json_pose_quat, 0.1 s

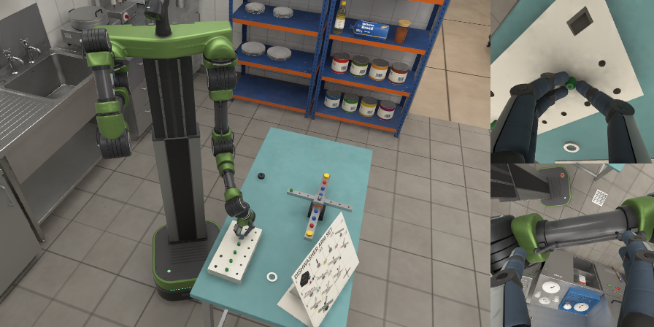R 253 -203 1658, 0 0 -100, 100 0 0, 126, tips 0 -75 146, 12 74 147, -12 74 147. L 417 284 904, 4 -9 -99, -35 93 -10, 9, tips 0 13 145, 12 -13 147, -12 -13 147. Base. Camera 1565 55 2451, -72 14 -68, 16 99 3
{"right": {"position": [0.253, -0.203, 1.658], "rotation": [0.000, -0.707, -0.707, 0.001], "gripper": 0.126, "thumb": [0.000, -0.075, 0.146], "index": [0.012, 0.074, 0.147], "middle": [-0.012, 0.074, 0.147]}, "left": {"position": [0.417, 0.284, 0.904], "rotation": [0.012, -0.177, 0.983, -0.050], "gripper": 0.009, "thumb": [0.000, 0.013, 0.145], "index": [0.012, -0.013, 0.147], "middle": [-0.012, -0.013, 0.147]}, "base": [0.000, 0.000, 0.000]}

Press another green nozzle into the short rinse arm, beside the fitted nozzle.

{"right": {"position": [0.253, -0.202, 1.658]}, "left": {"gripper": 0.006, "thumb": [0.000, 0.014, 0.145], "index": [0.012, -0.012, 0.147], "middle": [-0.012, -0.008, 0.147]}}
